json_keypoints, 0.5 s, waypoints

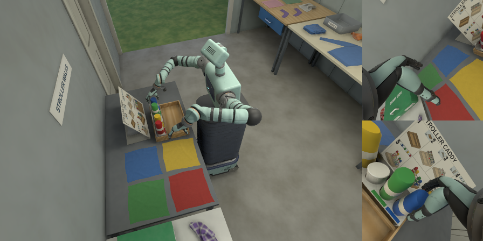R 519 -188 173, 0 0 -100, 98 19 0, 73, tips 13 -4 105, 17 82 106, 3 82 105. L 414 378 397, 0 0 -100, -100 0 0, 81, tips 13 10 103, 18 -89 104, 3 -90 105. Base. Camera 499 1064 1356, -10 -63 -77, -97 23 -7
{"right": {"points": [518.2, -187.9, 292.9, 472.7, -196.9, 172.8, 564.4, -179.4, 173.0], "thumb": [12.8, -3.9, 104.5], "index": [17.2, 82.4, 105.6], "middle": [2.9, 81.7, 105.5]}, "left": {"points": [414.9, 378.6, 516.9, 364.1, 378.2, 397.1, 464.7, 378.2, 396.7], "thumb": [12.7, 10.4, 103.3], "index": [17.8, -89.1, 104.3], "middle": [3.4, -89.5, 105.2]}, "base": [0.0, 0.0, 0.000]}

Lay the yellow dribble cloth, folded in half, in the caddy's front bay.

{"right": {"points": [517.9, -187.0, 330.8, 472.6, -196.1, 210.7, 563.9, -178.6, 210.9], "thumb": [12.9, -4.3, 104.5], "index": [17.1, 82.7, 105.5], "middle": [3.0, 81.9, 105.5]}, "left": {"points": [414.9, 378.4, 517.0, 364.1, 378.1, 397.2, 464.7, 378.2, 396.8]}}
